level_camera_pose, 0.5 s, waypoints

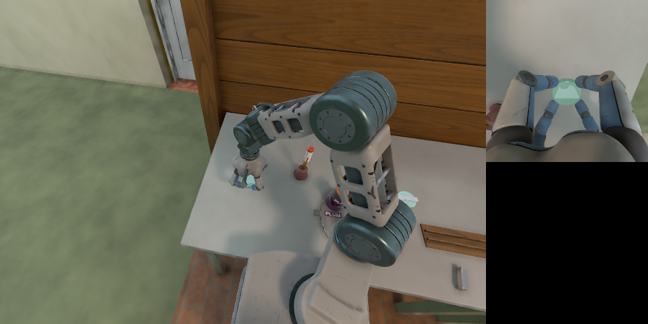R 19 696 405, 0 100 1, -55 -1 83, 51, tips 0 -34 157, 33 0 157, 0 36 157, -36 0 157. Base. Camera 756, 0 82 57, 100 0 0
R505674351500600501445499583051t500500500i500500500m500500500r500500500 B500500500

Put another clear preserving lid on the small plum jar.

R550658341500600500445500583036t500507498i488500495m500487496r511500496
